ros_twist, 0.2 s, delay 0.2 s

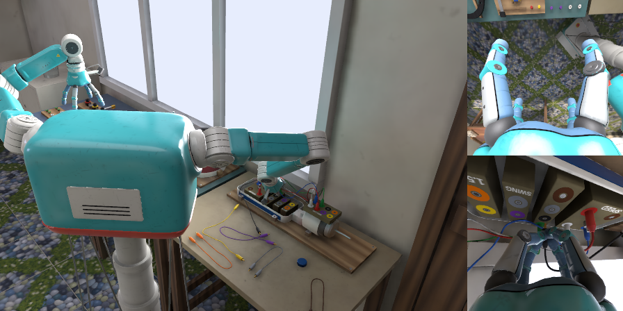R 436 -490 94, 59 -24 -77, 78 44 46, 2, tips 0 -2 120, 6 0 122, 0 13 120, -13 0 120. L 406 259 474, 1 0 -100, 0 -100 0, 126, tips 0 73 123, 73 0 123, 0 -73 123, -73 0 123. Base. Camera -930 -368 1046, 86 4 -50, 5 -100 2

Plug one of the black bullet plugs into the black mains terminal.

right_twist: {linear: {x: 0.003, y: 0.000, z: -0.021}, angular: {x: 0.00, y: 0.00, z: 0.00}}
right_gripper: {position: 0.000}
right_thumb: {thumb_x: 0.000, thumb_y: 0.000, thumb_z: 0.000}
right_index: {index_x: 0.000, index_y: 0.000, index_z: 0.000}
right_middle: {middle_x: 0.000, middle_y: 0.000, middle_z: 0.000}
right_ring: {ring_x: 0.000, ring_y: 0.000, ring_z: 0.000}
left_twist: {linear: {x: 0.000, y: 0.000, z: 0.000}, angular: {x: 0.00, y: 0.00, z: 0.00}}
left_gripper: {position: 0.126}
left_thumb: {thumb_x: 0.000, thumb_y: 0.000, thumb_z: 0.000}
left_index: {index_x: 0.000, index_y: 0.000, index_z: 0.000}
left_middle: {middle_x: 0.000, middle_y: 0.000, middle_z: 0.000}
left_ring: {ring_x: 0.000, ring_y: 0.000, ring_z: 0.000}
cmd_vel: {linear: {x: 0.000, y: 0.000}, angular: {z: 0.00}}
